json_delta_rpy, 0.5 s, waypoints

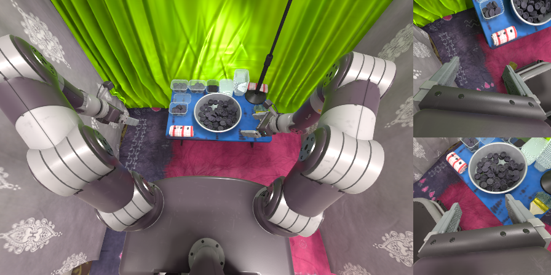R 423 -177 218, 39 56 -73, 83 -55 2, 94. L 414 352 269, 35 -25 -90, -53 -85 3, 94. Camera 5 2 903, 45 1 -89, 3 -100 0

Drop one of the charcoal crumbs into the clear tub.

{"right": {"position": {"x": 0.3, "y": -0.4, "z": -105.7}, "rotation": {"roll": -0.1, "pitch": -0.1, "yaw": 0.0}}, "left": {"position": {"x": -0.6, "y": 0.5, "z": -105.8}, "rotation": {"roll": 0.1, "pitch": -0.1, "yaw": 0.0}}}
